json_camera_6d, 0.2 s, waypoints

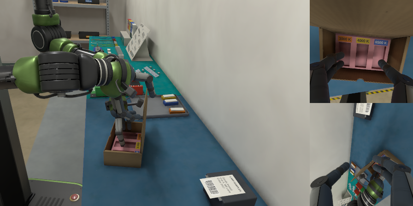R -33 2 629, 49 52 70, -64 76 -11, 54, tips 0 -36 145, 12 35 146, -12 35 146. L -108 109 837, 11 89 45, -3 46 -89, 80, tips 0 49 146, 12 -48 147, -12 -49 147. Base. Camera 543, 7 -89 -45
{"right": {"position": [-0.033, 0.002, 0.629], "rotation": [0.588, 0.399, -0.704, -0.644, 0.758, -0.109], "gripper": 0.054, "thumb": [0.000, -0.036, 0.145], "index": [0.012, 0.035, 0.146], "middle": [-0.012, 0.035, 0.146]}, "left": {"position": [-0.108, 0.109, 0.837], "rotation": [0.993, -0.084, -0.082, -0.035, 0.457, -0.889], "gripper": 0.080, "thumb": [0.000, 0.049, 0.146], "index": [0.012, -0.048, 0.147], "middle": [-0.012, -0.049, 0.147]}, "base": [0.000, 0.000, 0.000]}

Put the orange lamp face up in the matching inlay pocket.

{"right": {"position": [-0.033, 0.002, 0.629], "rotation": [0.588, 0.397, -0.705, -0.643, 0.758, -0.109], "gripper": 0.054, "thumb": [0.000, -0.037, 0.145], "index": [0.012, 0.035, 0.146], "middle": [-0.012, 0.035, 0.146]}, "left": {"position": [-0.108, 0.058, 0.860], "rotation": [0.992, -0.096, -0.078, -0.025, 0.458, -0.889], "gripper": 0.081, "thumb": [0.000, 0.049, 0.146], "index": [0.012, -0.048, 0.147], "middle": [-0.012, -0.048, 0.146]}, "base": [0.000, 0.000, 0.000]}
